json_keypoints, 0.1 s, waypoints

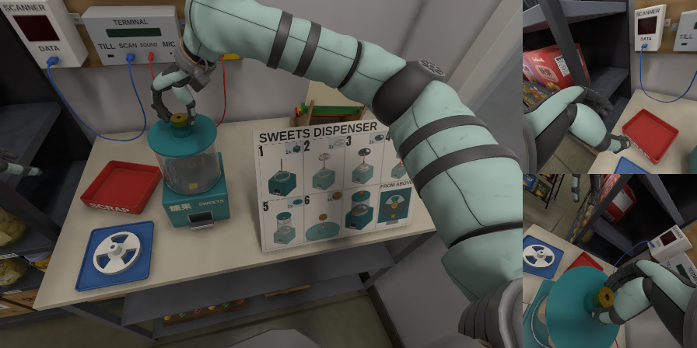R 547 -9 290, 0 -1 -100, 56 83 -1, 38, tips 13 13 105, 18 64 105, 3 64 105. L 496 241 287, 40 -41 -82, -70 -71 0, 46, tips 13 -10 105, 18 -68 105, 3 -69 105. Base. Head -19 42. Camera 136 -27 569, 61 -24 -75, -32 -95 4
{"right": {"points": [546.7, -7.4, 409.9, 530.9, -32.5, 290.0, 563.5, 15.5, 289.7], "thumb": [12.8, 13.5, 104.5], "index": [17.9, 63.9, 105.2], "middle": [3.4, 64.4, 105.2]}, "left": {"points": [447.9, 289.3, 385.2, 472.9, 217.1, 286.9, 519.7, 264.2, 286.6], "thumb": [12.5, -9.6, 104.7], "index": [17.8, -68.3, 105.4], "middle": [3.5, -68.8, 105.3]}, "base": [0.0, 0.0, 0.000], "head": [-0.332, 0.733]}

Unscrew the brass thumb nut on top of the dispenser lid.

{"right": {"points": [548.0, -6.0, 409.7, 519.8, -16.6, 289.9, 575.0, 3.4, 289.5], "thumb": [12.7, 14.4, 104.5], "middle": [3.5, 64.5, 105.1]}, "left": {"points": [448.5, 289.4, 384.9, 473.5, 217.3, 286.6, 520.3, 264.4, 286.3], "thumb": [12.2, -10.4, 103.9], "index": [17.7, -68.9, 105.4], "middle": [3.5, -69.1, 105.0]}, "base": [-0.1, -0.2, -0.001], "head": [-0.329, 0.733]}
